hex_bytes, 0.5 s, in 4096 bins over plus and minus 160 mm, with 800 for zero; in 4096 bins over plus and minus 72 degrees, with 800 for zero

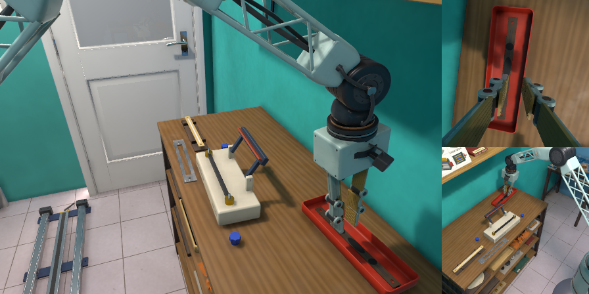R 278 521 531, 14 99 2, -92 14 -38, 29. Camera 613, -1 52 85, 100 2 0

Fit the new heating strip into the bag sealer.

4D5BC163D9BC84B814D62
